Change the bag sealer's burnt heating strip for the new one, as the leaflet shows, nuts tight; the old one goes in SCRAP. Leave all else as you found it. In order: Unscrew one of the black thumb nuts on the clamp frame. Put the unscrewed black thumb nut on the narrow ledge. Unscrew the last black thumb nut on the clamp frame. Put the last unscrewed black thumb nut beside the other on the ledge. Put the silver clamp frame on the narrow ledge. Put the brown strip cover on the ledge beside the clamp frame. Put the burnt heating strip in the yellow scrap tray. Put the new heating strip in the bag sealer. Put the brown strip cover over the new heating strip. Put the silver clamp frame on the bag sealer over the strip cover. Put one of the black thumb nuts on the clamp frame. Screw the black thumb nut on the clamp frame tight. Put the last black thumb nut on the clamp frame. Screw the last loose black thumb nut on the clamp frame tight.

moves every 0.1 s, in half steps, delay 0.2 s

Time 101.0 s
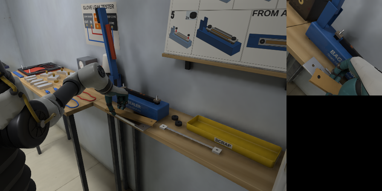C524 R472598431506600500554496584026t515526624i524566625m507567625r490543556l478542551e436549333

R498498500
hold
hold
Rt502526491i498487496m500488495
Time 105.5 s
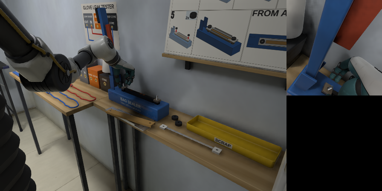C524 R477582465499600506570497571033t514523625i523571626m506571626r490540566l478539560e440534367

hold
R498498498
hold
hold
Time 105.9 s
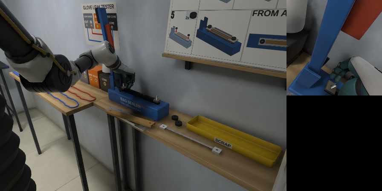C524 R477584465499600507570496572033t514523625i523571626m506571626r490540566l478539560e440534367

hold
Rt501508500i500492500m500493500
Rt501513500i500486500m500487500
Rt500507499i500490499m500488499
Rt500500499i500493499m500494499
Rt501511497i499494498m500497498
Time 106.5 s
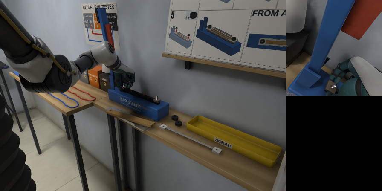C524 R477585465499600506570496572021t515528625i524564626m506565626r490540566l478539560e440535367

Rt503526492i498489497m499492496r500500497l501500498
Rt504538485i497484494m499487493
Rt504539483i497481492m499484492r500500497l501500497
Rr500500497
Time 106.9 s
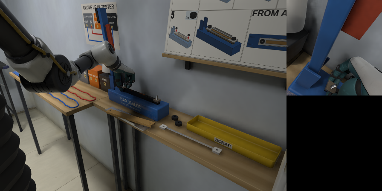C524 R477585465499600506570496572017t515529625i524561626m506561625r490540566l479539559e440535367

Rt505537483r500500497l501500498
Rr500500497l500500498
Rr500500497l500500498
R498496500498500498500
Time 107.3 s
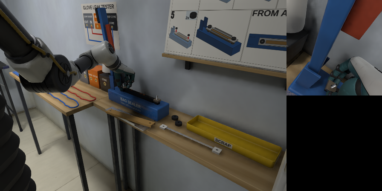C524 R477585465499600506570496572016t515530625i525561626m506561625r490540561l479539556e440535367

R498494500496500496500r500501497l500501498
R498492498494500492500
R496490500492500490500
R494488502492500490500r500501499l500501499
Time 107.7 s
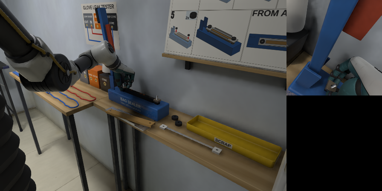C524 R477584465500600505570497572016t515530625i525561626m506561625r490540559l479540553e439534367

R496486500494500492500
R500484498496500494500
R498484500r499501499l500501499
R496484500
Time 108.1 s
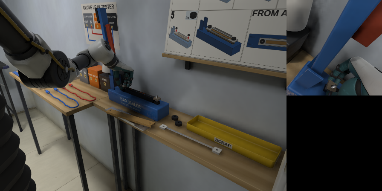C524 R477583465506600499570496572016t515530625i525561626m506561625r490541557l478541552e438532370

R498482500
R500482498
hold
hold
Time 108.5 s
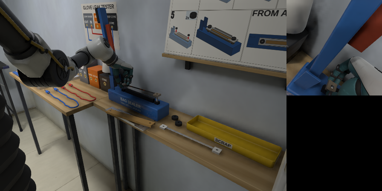C524 R477580465507600499570496572016t515530625i525561626m506561625r490542556l478542551e437532370

hold
R500486498t504534485i496482493m499485493r500501500
R500476498t504532487i496484494m499487494
R498468498t504530488
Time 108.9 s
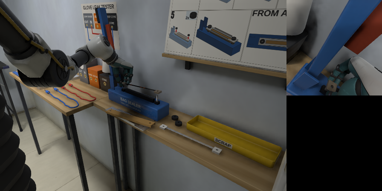C524 R477579465507600499570496572016t515530625i525560626m506561625r490542556l478542551e438532370

R500466496502500498500t504529489i498485494m500488494
R517466477515498483500t504528489
R541468455529498469500t504527490m500489495
R560480434539498461500i497486495
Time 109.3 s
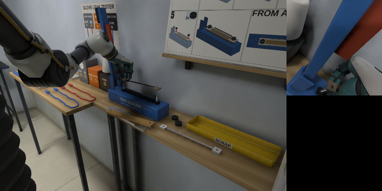C524 R478573465509600501569493572016t515530625i524561626m507561625r490543556l478542551e438534367

R572490426541500461500
R577502421533500467500t503526491
R580504425523500475500
R582506429514500486500
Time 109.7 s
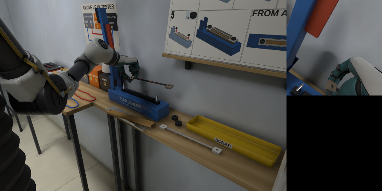C524 R490570455531592523564462567016t515530625i524561626m507562625r490543556l478542551e441544350

R582508429506502494500
R582510429502504498500
R582512429
R584512431500504500500
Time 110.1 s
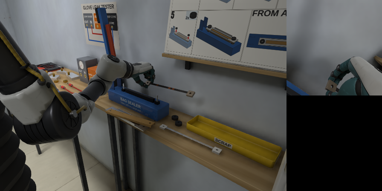C524 R507571440542585533559447561016t515530625i523561626m507561625r490543556l478542551e455547331

R582512431
R582516433496504504500
R582518433490506510500
R584518435481506519500
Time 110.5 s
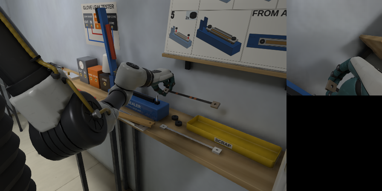C524 R525574426542585533560447560016t515530625i523561626m507561625r490543556l478542551e471542318

R584520437475506527500
R578522445469506535500
R570526452465506537500
R551528466471504533500
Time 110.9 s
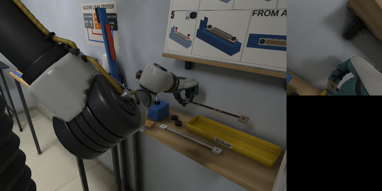C524 R543579412532593521568462563016t515530625i523561626m507561625r490543556l478542551e486532311

R533528477477502527500
R516518487
R502504496496500504500
hold
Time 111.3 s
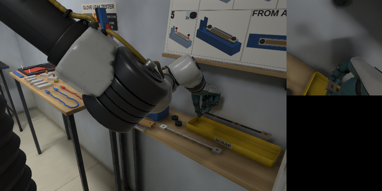C524 R554586403509600500575493565016t515530625i523561626m507562625r490543556l478542551e494525316

hold
R496522504500502502500
R496548508502502504500
R496552506504500506500
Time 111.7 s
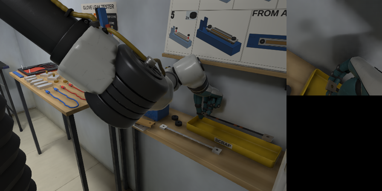C524 R555588403507600499575496566016t515530625i523561626m507562625r490543556l478542551e493526318

R498540502504500504500
R498526498506500504500
R498516498506500504500
R500506498
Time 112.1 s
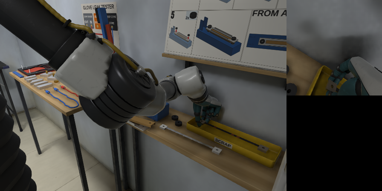C524 R554598404503600501576497565016t515530625i523561626m507562625r490543556l478542551e489529323

R498500500
hold
hold
Rt502513497i499493498m499494498
